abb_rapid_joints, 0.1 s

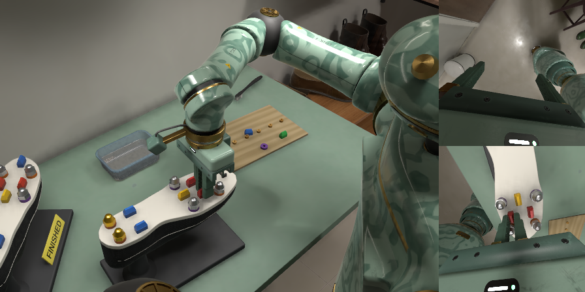R joints 107 30 -86 115 -120 115 -2, 421 -87 187, 0 1 -100, 76 -65 -1, 11. L joints 126 13 70 109 24 116 14, 202 580 300, 0 0 -100, 0 -100 0, 110. Torso joints 260. Base. Camera 273 466 787, 16 -74 -66, -97 -23 2
T_ROB_R: MoveAbsJ [106.8,30.2,-85.7,115.3,-120.2,114.9,-2.0], vmax, fine, tool0;
T_ROB_R: g_MoveTo 10.9;
T_ROB_L: MoveAbsJ [125.8,12.6,69.8,109.3,23.7,115.9,13.9], vmax, fine, tool0;
T_ROB_L: g_MoveTo 110.0;
Set_torso [260.2];
Set_base [0.0,0.0,0.0];

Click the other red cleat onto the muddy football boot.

T_ROB_R: MoveAbsJ [106.2,30.2,-86.0,115.3,-120.6,114.4,-1.9], vmax, fine, tool0;
T_ROB_R: g_MoveTo 0.0;
Set_base [-0.1,-0.1,0.0];
